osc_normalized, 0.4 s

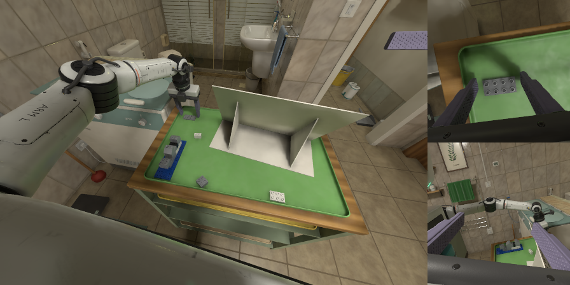R 436 -206 448, -3 100 -7, 94 1 -34, 128. L 683 293 28, 18 1 -98, 6 -100 0, 80. Base. Head 15 50. Camera 144 20 499, 62 17 -77, 26 -97 0

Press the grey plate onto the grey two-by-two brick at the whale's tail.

[0.000, 0.000, 0.000, 0.000, 0.000, 0.000, -1.00, 0.001, 0.000, -0.047, 0.000, 0.000, 0.000, -0.25, 0.000, 0.000, 0.000, 0.000, 0.000]
